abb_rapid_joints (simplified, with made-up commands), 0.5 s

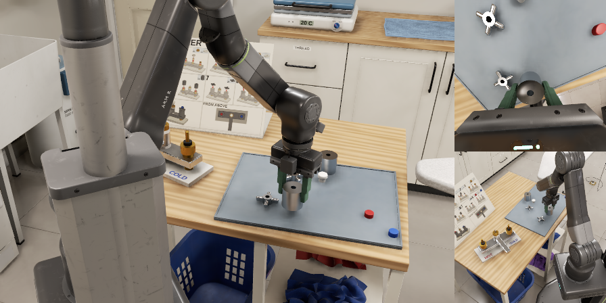R joints 75 42 94 0 45 -13, 122 -470 71, 0 0 -100, -88 -48 0, 51. Torso joints 481. Base. Camera -660 67 737, 78 -36 -51, -42 -91 0
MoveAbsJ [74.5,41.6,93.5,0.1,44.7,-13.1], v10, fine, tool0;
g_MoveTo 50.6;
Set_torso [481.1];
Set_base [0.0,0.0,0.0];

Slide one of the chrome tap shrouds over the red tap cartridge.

MoveAbsJ [61.2,33.7,96.2,0.1,50.0,0.2], v300, fine, tool0;
g_MoveTo 40.7;
Set_base [-0.1,0.2,0.0];
